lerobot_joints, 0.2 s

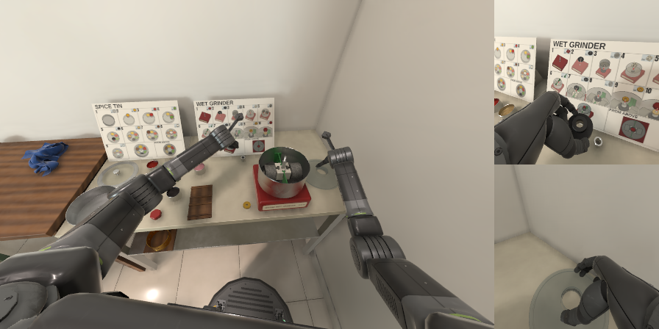R joints 37 13 -13 68 -7 -66 78, 659 -302 87, 39 24 -89, 51 -86 -1, 76, tips 15 1 125, 24 92 126, 6 92 126, -10 40 66, -22 39 60. L joints 55 22 -56 74 13 -69 106, 675 155 150, 42 -35 -84, -64 -77 0, 32, tips 15 -14 124, 14 -78 125, 6 -44 65, -10 -41 57, -21 -40 52. Torso joints 389. Base. Head 7 47. Camera 73 9 661, 68 8 -73, 12 -99 0
{"right_j1.pos": 37.0, "right_j2.pos": 13.3, "right_j3.pos": -12.8, "right_j4.pos": 68.5, "right_j5.pos": -7.3, "right_j6.pos": -66.2, "right_j7.pos": 78.2, "right_grip.pos": 79, "right_thumb_x.pos": 14.9, "right_thumb_y.pos": 1.3, "right_thumb_z.pos": 124.5, "right_index_x.pos": 24.1, "right_index_y.pos": 92.5, "right_index_z.pos": 125.5, "right_middle_x.pos": 6.3, "right_middle_y.pos": 91.9, "right_middle_z.pos": 125.6, "right_ring_x.pos": -10.2, "right_ring_y.pos": 39.9, "right_ring_z.pos": 65.9, "right_little_x.pos": -21.7, "right_little_y.pos": 38.8, "right_little_z.pos": 59.7, "left_j1.pos": 54.9, "left_j2.pos": 21.9, "left_j3.pos": -55.6, "left_j4.pos": 73.6, "left_j5.pos": 13.3, "left_j6.pos": -69.1, "left_j7.pos": 106.0, "left_grip.pos": 33, "left_thumb_x.pos": 15.3, "left_thumb_y.pos": -14.2, "left_thumb_z.pos": 124.2, "left_index_x.pos": 14.4, "left_index_y.pos": -77.8, "left_index_z.pos": 125.5, "left_middle_x.pos": 6.3, "left_middle_y.pos": -43.8, "left_middle_z.pos": 64.9, "left_ring_x.pos": -9.6, "left_ring_y.pos": -40.6, "left_ring_z.pos": 57.4, "left_little_x.pos": -21.4, "left_little_y.pos": -40.4, "left_little_z.pos": 52.2, "t1.pos": 389.1, "forward.pos": 0.0, "left.pos": 0.0, "turn_left.pos": 0.0, "pan.pos": 6.9, "tilt.pos": 46.9}

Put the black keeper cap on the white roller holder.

{"right_j1.pos": 37.0, "right_j2.pos": 13.3, "right_j3.pos": -12.8, "right_j4.pos": 68.5, "right_j5.pos": -7.3, "right_j6.pos": -66.2, "right_j7.pos": 78.2, "right_grip.pos": 79, "right_thumb_x.pos": 15.0, "right_thumb_y.pos": 1.3, "right_thumb_z.pos": 124.5, "right_index_x.pos": 24.0, "right_index_y.pos": 92.6, "right_index_z.pos": 125.5, "right_middle_x.pos": 6.3, "right_middle_y.pos": 92.1, "right_middle_z.pos": 125.6, "right_ring_x.pos": -10.3, "right_ring_y.pos": 39.9, "right_ring_z.pos": 65.9, "right_little_x.pos": -21.2, "right_little_y.pos": 39.2, "right_little_z.pos": 59.3, "left_j1.pos": 58.5, "left_j2.pos": 24.0, "left_j3.pos": -54.6, "left_j4.pos": 81.0, "left_j5.pos": 20.0, "left_j6.pos": -72.9, "left_j7.pos": 99.4, "left_grip.pos": 18, "left_thumb_x.pos": 16.6, "left_thumb_y.pos": -32.7, "left_thumb_z.pos": 121.3, "left_index_x.pos": 16.6, "left_index_y.pos": -59.4, "left_index_z.pos": 121.6, "left_middle_x.pos": 6.3, "left_middle_y.pos": -44.8, "left_middle_z.pos": 62.9, "left_ring_x.pos": -10.6, "left_ring_y.pos": -41.6, "left_ring_z.pos": 56.4, "left_little_x.pos": -21.1, "left_little_y.pos": -40.5, "left_little_z.pos": 52.0, "t1.pos": 389.3, "forward.pos": -0.1, "left.pos": 0.1, "turn_left.pos": 0.0, "pan.pos": 6.8, "tilt.pos": 46.9}
